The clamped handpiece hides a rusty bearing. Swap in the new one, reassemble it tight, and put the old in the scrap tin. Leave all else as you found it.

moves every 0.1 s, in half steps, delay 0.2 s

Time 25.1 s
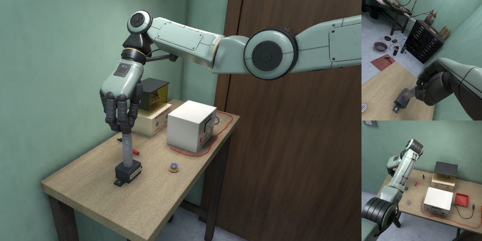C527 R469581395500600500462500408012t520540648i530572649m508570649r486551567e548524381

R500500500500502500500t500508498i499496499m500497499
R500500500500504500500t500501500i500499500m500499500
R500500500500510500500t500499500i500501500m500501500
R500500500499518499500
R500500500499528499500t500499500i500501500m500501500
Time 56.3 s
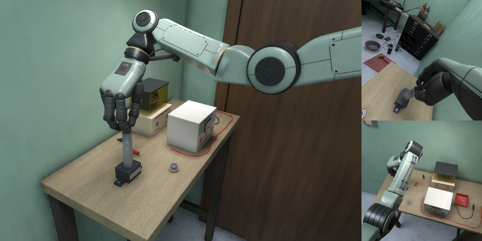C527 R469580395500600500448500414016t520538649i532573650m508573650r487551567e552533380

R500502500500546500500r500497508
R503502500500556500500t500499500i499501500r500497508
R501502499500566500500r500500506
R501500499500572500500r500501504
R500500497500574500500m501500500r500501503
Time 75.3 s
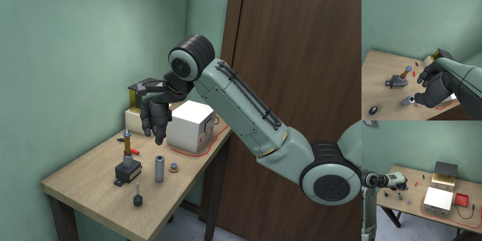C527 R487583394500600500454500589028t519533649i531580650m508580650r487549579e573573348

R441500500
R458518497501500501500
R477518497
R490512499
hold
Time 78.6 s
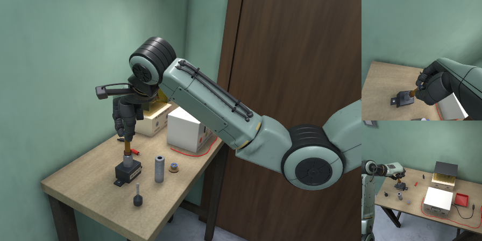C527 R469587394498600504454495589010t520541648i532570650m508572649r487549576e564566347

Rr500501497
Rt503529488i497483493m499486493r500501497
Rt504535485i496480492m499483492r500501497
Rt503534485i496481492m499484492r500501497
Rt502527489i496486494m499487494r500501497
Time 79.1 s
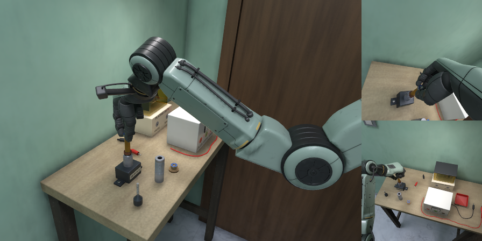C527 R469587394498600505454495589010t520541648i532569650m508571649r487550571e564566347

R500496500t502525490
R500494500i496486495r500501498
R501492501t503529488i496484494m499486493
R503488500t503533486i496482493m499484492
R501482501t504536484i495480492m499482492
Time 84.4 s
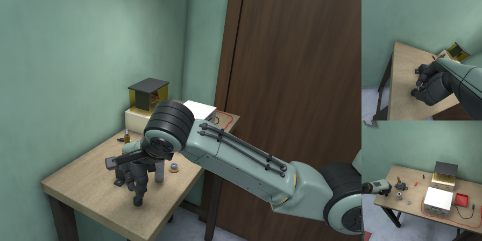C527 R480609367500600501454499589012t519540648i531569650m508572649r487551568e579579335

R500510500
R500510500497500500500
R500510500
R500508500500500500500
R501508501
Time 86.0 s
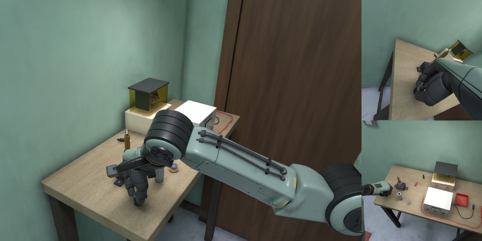C527 R480613367500600500454500589015t519537649i531571651m508573650r487551568e580579335

Rt500497500
Rt500498500m500502500r500499501
Rt500501500i500503500r500498506
Rt500501500r500497508
Ri500501499r500498508
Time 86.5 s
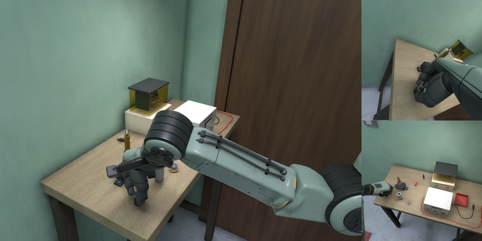C527 R480613367500600500454500589022t519535648i531575651m508577650r487551568e581579335

R500488500r500499506
R500470500r500500504
R500452500
R500440500
R499432504r500500501
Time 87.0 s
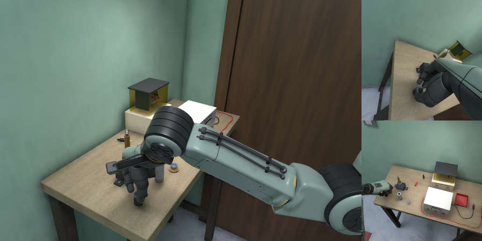C527 R480610367500600500454500589022t519536648i531576650m508577650r487548578e580579335

R496430513
R491426525
R489422540
R483424554
R477430565
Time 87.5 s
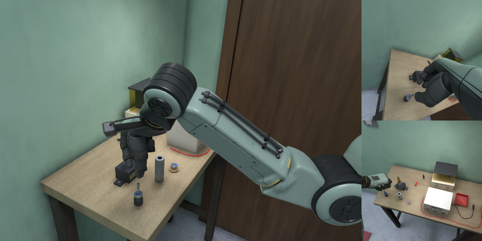C527 R480594369500600500454500589022t519536648i531576650m508577650r487548580e573574337

R472450571
R467476572
R472498562
R479516547
R486532528
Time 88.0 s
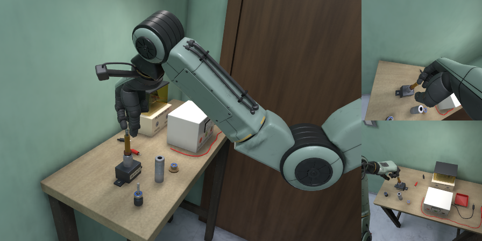C527 R472576387500600500454501589022t519536648i531576650m508577650r487548580e561564346

R494544511
R500552500
R500556497
R499546499
R500530500
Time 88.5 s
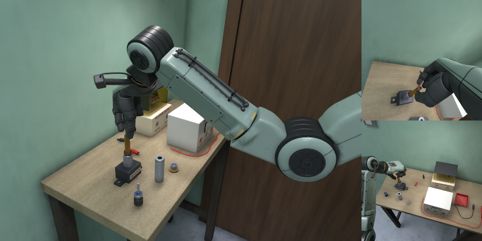C527 R469585394500600500454501589022t519536648i531576650m508577650r487548580e562564349

R500514500
R501504499
hold
R500500500
hold
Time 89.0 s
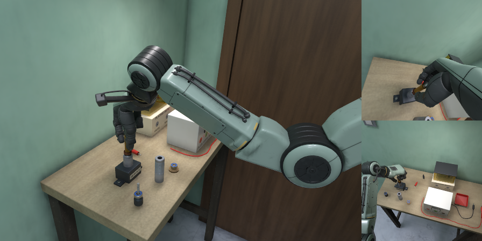C527 R469593394500600500454500589022t519536648i531576650m508577650r487548580e564566348

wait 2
Rt500503500i500498500m500497500
Rt500504500i500496500m500496500
Rt500504500m500496500
Rt500504500i500496500m500495500
Rt500504500i500496500m500496500
Rt500504500i500496500m500495500
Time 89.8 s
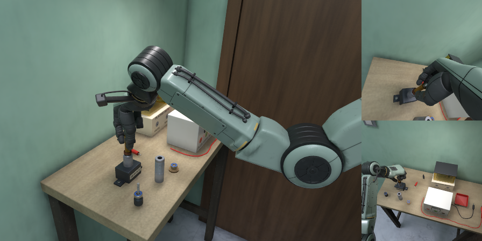C527 R469593394500600500454500589015t519539648i531573650m508573650r487548580e564566348

Rt500504500i500496500m500495500
Rt500499500i500495500m500498500
Ri500495500m500501500
Rt500503499i499500500m500498499
Rt500508498i499499498m500496498r500500498
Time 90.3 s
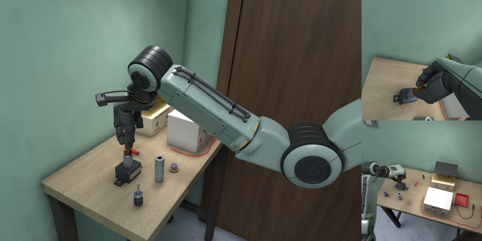C527 R469593394500600500454500589007t520542649i531567650m508568650r487548580e564566348

Ri499499499r500500496
Ri499497499m500497499
Ri499496499m500497499r500500496
Rr500500497
Rr500500497
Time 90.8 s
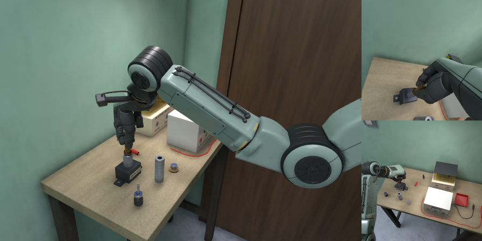C527 R469593394500600500454500589005t520544648i531568650m508567650r487548576e564566348

Rr500501497
R500488500
R500468500r500501497
R500448500
R500434500i500497499r500501497
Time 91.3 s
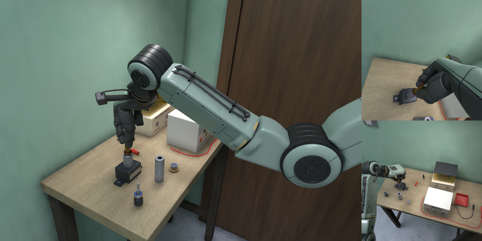C527 R469591394500600500454500589005t520543648i531567650m508567650r487549572e564566348

R501430499t500507498m500496498
R500432500t500508498i499496499r500501498
R489448497t500509497m500495498r500501499
R467470493
R448502487i499496498
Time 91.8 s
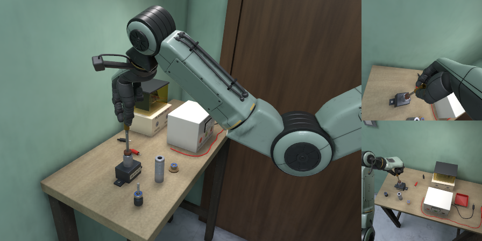C527 R469573394500600500454500589004t520544648i531567650m508567650r487551568e559561350

R432534486
R431562487
R439582487
R452592489
R463598491
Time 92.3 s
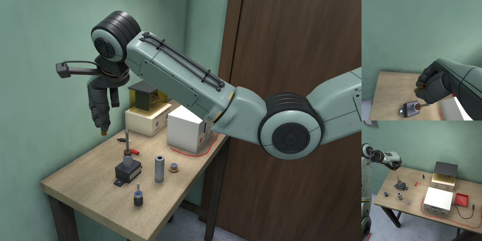C527 R453581391501600500454501589004t520544648i531567650m508567650r487551568e551551349

R470594493500498503500
R479586496
R486574497
R494560497
R500544500
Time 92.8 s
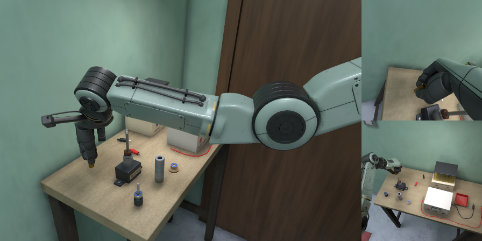C527 R444606389501600499454501589004t520544648i531567650m508567650r487551568e546546347

R500528500
R500514500
R500506500t499505498i500498499m500496498
hold
hold
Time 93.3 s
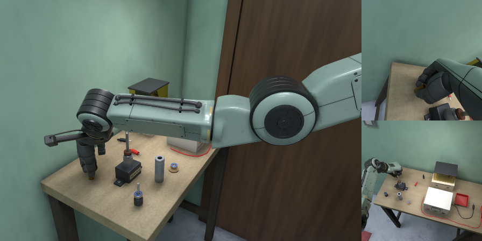C527 R444614389500600500454500589004t520544648i531567649m508567650r487551568e545543347

hold
Rt499503499i500499500m500498499
Rt500501500i499500500m500500501
Rt500499500i500501500m500501500
Ri500501500
Rt500499500i500501500m500501499
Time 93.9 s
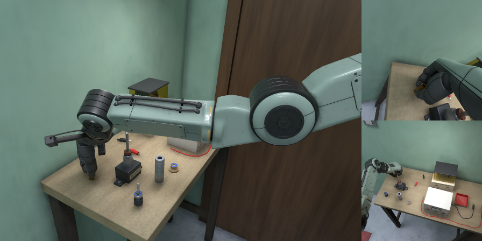C527 R444615389500600500454500589005t520543648i531568650m509567650r487551568e545544348

Rt500499500i500502500m500502500
Rt500495500i500506500m500506500r500500501
Rt500492500i500509500m500510500r500498506
Rr500497508
Rt500496500r500497508
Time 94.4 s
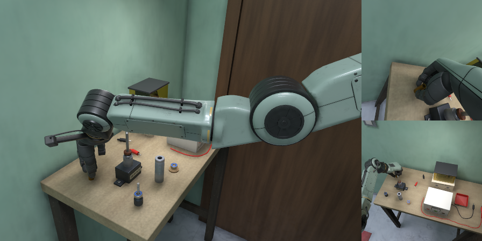C527 R444615389500600500454500589011t520541648i531571649m509570650r487551568e545544348

Rr500499506
Rr500500504
hold
hold
R500488500r500500501
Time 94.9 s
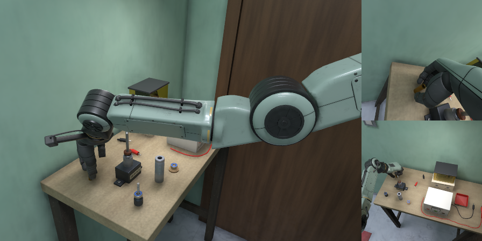C527 R444615389500600500454500589025t520534648i531578650m509579650r487548578e545544348

R500470500
R501450501
R503436500
R511430503
R523428506501500499500
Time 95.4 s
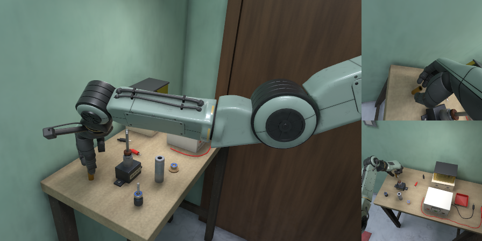C527 R444608389500600500454500589026t520534648i531578650m509579650r487548580e546545347

R534428509503500500500
R544428510
R552430510
R561442513503500500500
R569458516504500501500
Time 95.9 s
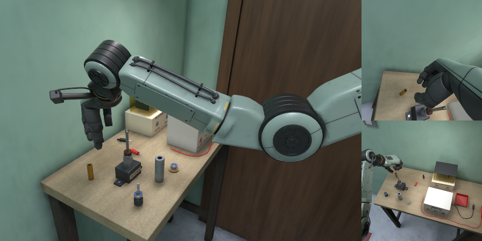C527 R449590390499600501454498589026t520534648i531578650m509579650r487548580e551552347

R566478516
R554496511503500500500
R533520507
R513540504
R501558501
